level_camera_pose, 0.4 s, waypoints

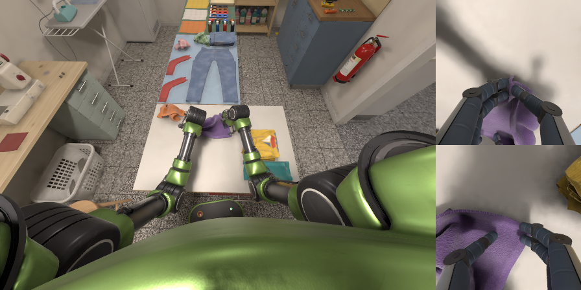R 62 767 498, 1 100 -1, 59 -2 -81, 36, tips 0 -27 146, 12 26 147, -12 26 147. L -126 726 455, 0 100 0, -44 0 90, 2, tips 0 12 145, 12 -7 148, -12 -6 147. Base. Head -9 63. Camera 1613, 0 89 45, 100 0 0
R515692374501600499559498419036t500500500i500500500m500500500 L469682364500600500456500590002t500500500i500500500m500500500 B500500500 E500500

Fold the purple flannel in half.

R515693374501600499559499419036 L468682364500600500456500590000t500473484i500523487m500521488
